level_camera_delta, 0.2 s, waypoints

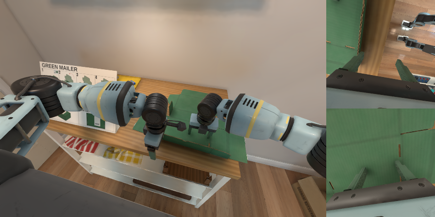R 174 517 358, 2 99 11, 97 0 -25, 80. L -23 464 265, 0 100 0, -29 0 -96, 91. Base. Head 15 44. Camera 532, 0 69 72, 100 0 0

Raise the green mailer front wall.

R499516498498499502499 L467508480499500501500 B500500500
